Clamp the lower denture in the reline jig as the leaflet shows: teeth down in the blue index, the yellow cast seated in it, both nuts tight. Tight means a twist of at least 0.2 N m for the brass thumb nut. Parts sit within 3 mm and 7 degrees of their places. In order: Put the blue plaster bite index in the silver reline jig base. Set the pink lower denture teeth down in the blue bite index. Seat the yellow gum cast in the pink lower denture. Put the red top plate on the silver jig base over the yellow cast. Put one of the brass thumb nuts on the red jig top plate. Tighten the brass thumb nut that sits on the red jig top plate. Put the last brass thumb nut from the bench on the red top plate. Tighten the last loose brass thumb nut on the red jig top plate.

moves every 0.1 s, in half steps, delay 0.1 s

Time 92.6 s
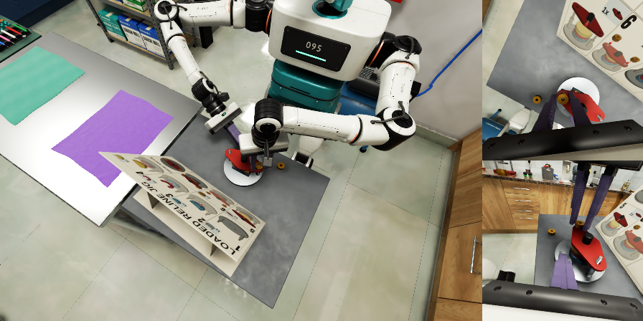C563 R507678349559554440429500430000e436618453 L515666328500600500401500485024e589611327

hold
hold
L500502500500508500500
L500502500500544500500
L500502500500582500500
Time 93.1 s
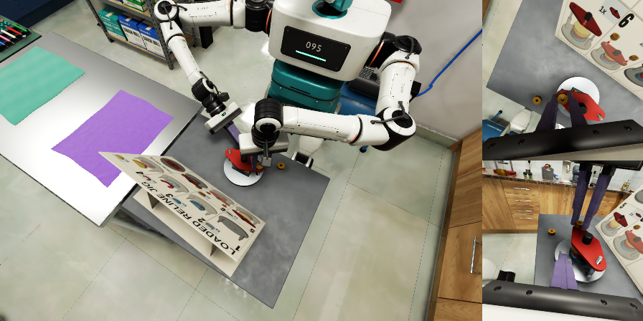C563 R507678349559554440429500430000e436618453 L515666328500600500400500499024e589611327

L500502500500600500500
L500502500500604500500
L500502500500604500500
L500502500500604500500
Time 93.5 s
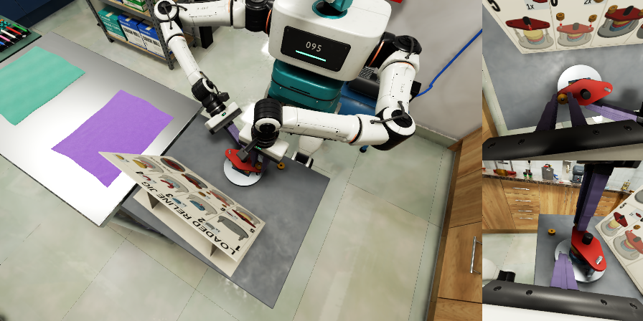C563 R507678349559554440429500430000e436618453 L515666328500600500427500568024e589611327

L500502500500604500500
L500502500500604500500
L501502498500604500500
L501502498500604500500
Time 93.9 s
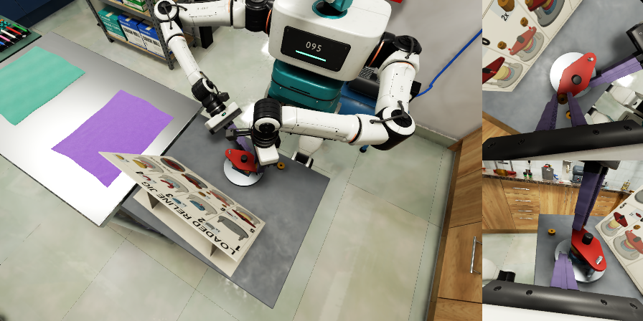C563 R507678349559554440429500430000e436618453 L515666328500600500497500600024e589611327

L501502498500604500500
L500502500502604501500
L500502500502604501500
L500502500500604500500
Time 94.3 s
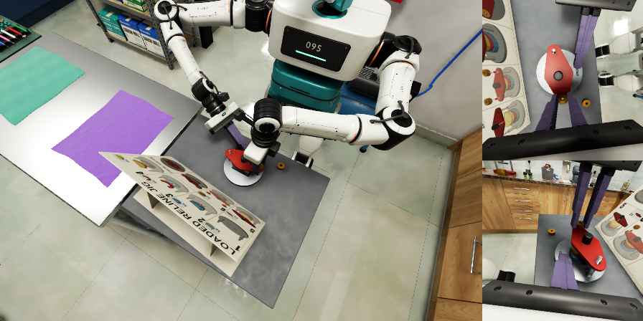C563 R507678349559554440429500430000e436618453 L515666328500600500568500573024e589611327

L501502498500604500500
L501502498500604500500
L501502498500604500500
L501502498500604500500
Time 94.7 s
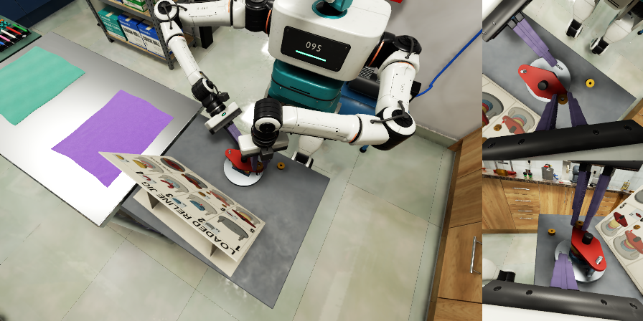C563 R507678349559554440429500430000e436618453 L515666328500600500600500503024e589611327

L500502500500604500500
L500502500500604500500
L500502500500604500500
L501502498500604500500
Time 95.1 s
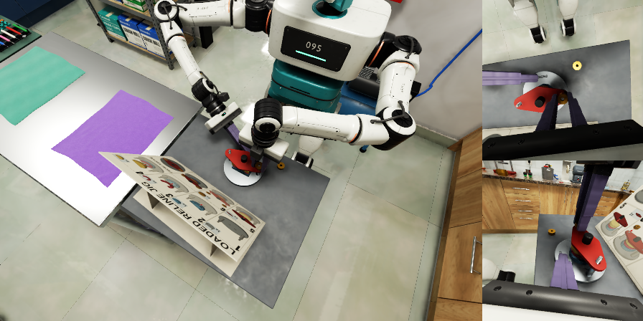C563 R507678349559554440429500430000e436618453 L515666328500600500573500432024e589611327

L501502498500604500500
L500502500500598500500
L500502500500562500500
hold
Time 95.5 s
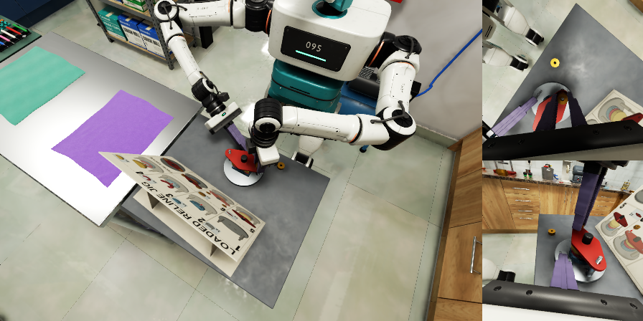C563 R507678349559554440429500430000e436618453 L515666328500600500517500401024e589611327

hold
hold
L500502500500500500514
L500502500500500500510
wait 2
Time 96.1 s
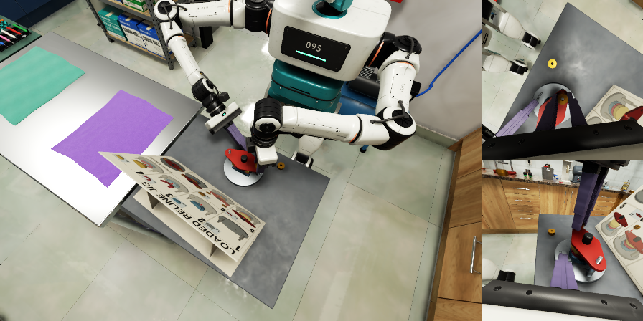C563 R507678349559554440429500430000e436618453 L515667328500600500516500401035e589611327

hold
hold
L498500499500476500500
L498500499500436500500
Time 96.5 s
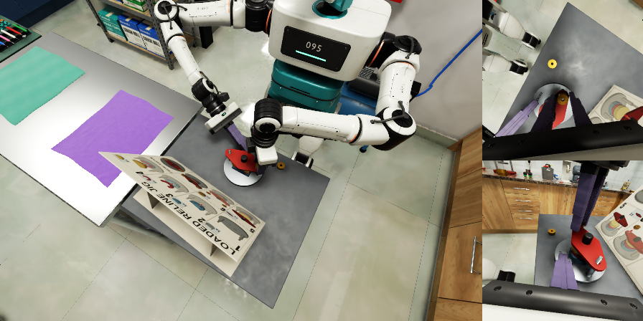C563 R507678349559554440429500430000e436618453 L515667328500600500518500402034e589611327

L500500500500406500500
L500500500500396500500
L501500498500396500500
L500500500502396501500
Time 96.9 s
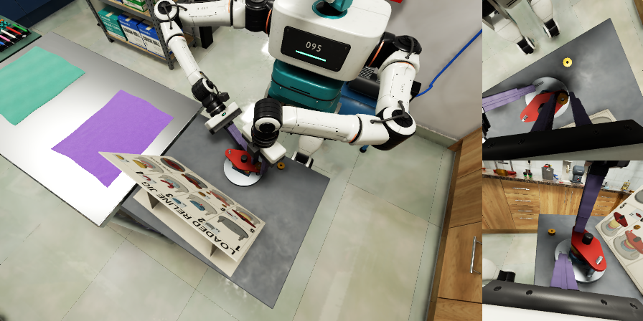C563 R507678349559554440429500430000e436618453 L515667328500600500576500435034e589611327

L500500500502396501500e498508499
L498500499500396500500
L498502499501396498500
L500502500500396500500
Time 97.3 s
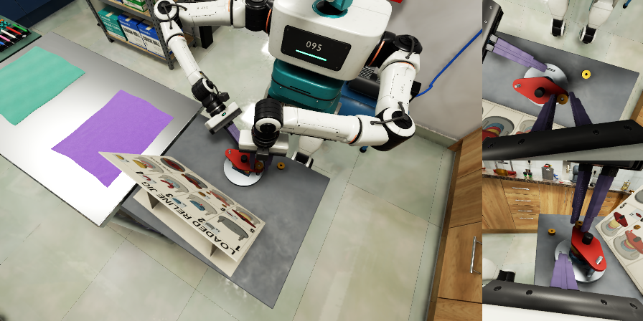C563 R507678349559554440429500430000e436618453 L515666328500600500600500508034e589612327

L500500500500396500500
L500500500500396500500
L500500500500396500500
L498500499500396500500
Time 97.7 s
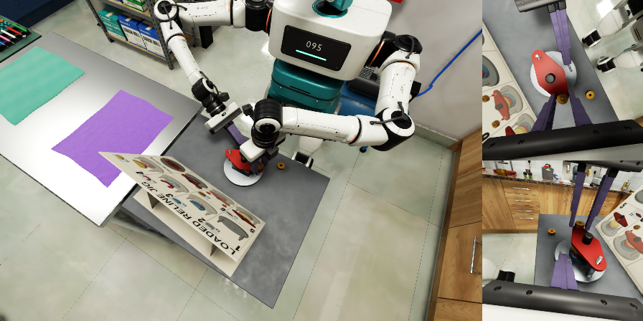C563 R507678349559554440429500430000e436618453 L515667328500600500565500576034e589612327

L498500499500396500500
L500500500500396500500
L500500500500396500500
L500500500500396500500
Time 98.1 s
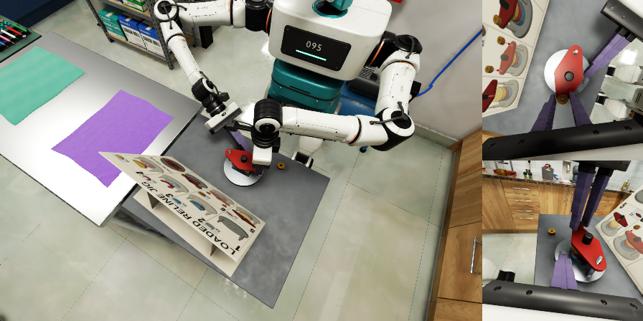C563 R507678349559554440429500430000e436618453 L515666328500600500492500600034e589612327

L500500500500396500500
L500502500500396500500
L498502499500396500500
L498500499500396500500
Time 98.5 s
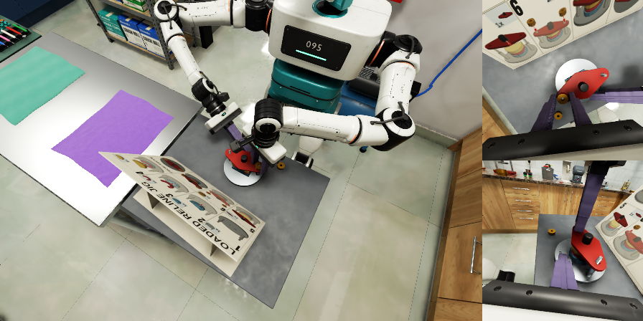C563 R507678349559554440429500430000e436618453 L515667328500600500424500565034e589612327

L500500500500396500500
L500500500501396498500
L501500498501420498500
L500500500500462500500
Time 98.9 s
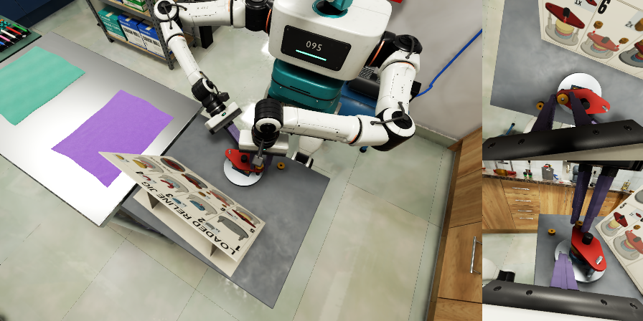C563 R507678349559554440429500430000e436618453 L515667328500600501400500494034e589612327

hold
hold
L500502500500500500466
hold
hold
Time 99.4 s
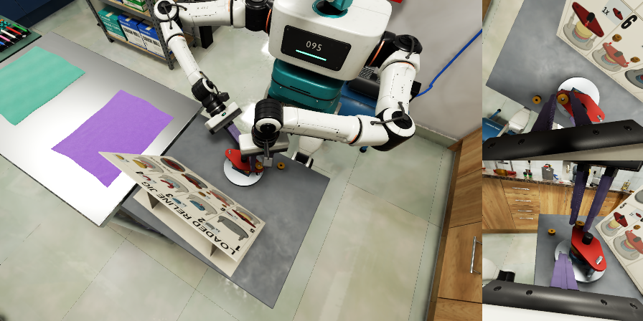C563 R507678349559554440429500430000e436618453 L515667328500600500401500484034e589612327

hold
hold
hold
L500500500501524498500
L500500500500566500500
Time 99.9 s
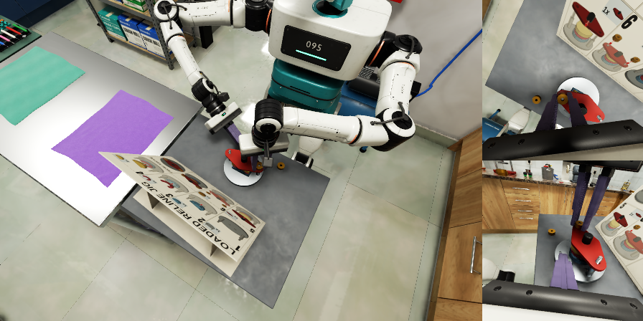C563 R507678349559554440429500430000e436618453 L515667328499600500401500486024e589612327

L500500500500594500500
L500500500500602500500
L500500500500604500500
L500500500500604500500
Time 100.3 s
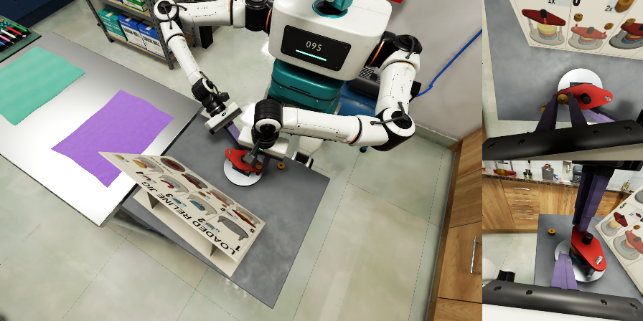C563 R507678349559554440429500430000e436618453 L515667328500600501415500553024e589612327

L500500500500604500500
L500500500500604500500
L500500500500604500500
L500500500500606500500
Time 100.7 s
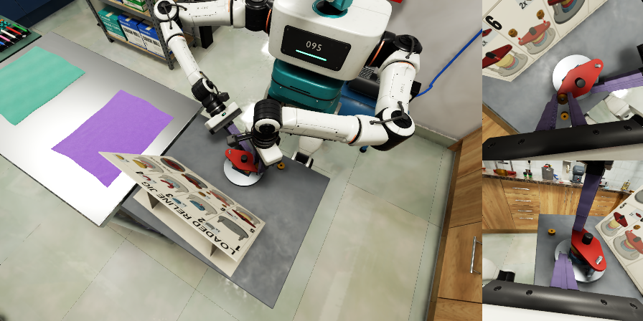C563 R507678349559554440429500430000e436618453 L515667328500600500477500597024e589611327

L500500500500606500500
L500500500500604500500
L500500500502604501500
L500500500502604501500
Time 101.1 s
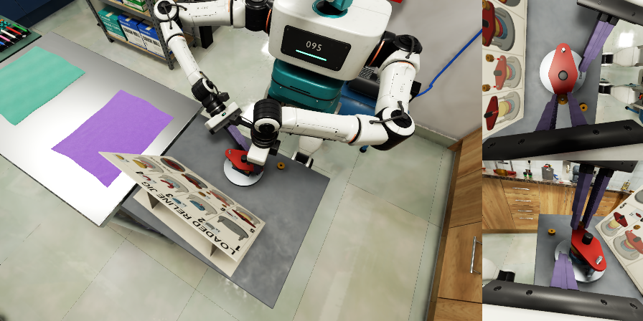C563 R507678349559554440429500430000e436618453 L515667328501600500553500585024e589611327

L500500500502604501500
L500500500502604501500
L500500500502604501500
L500500500500604500500
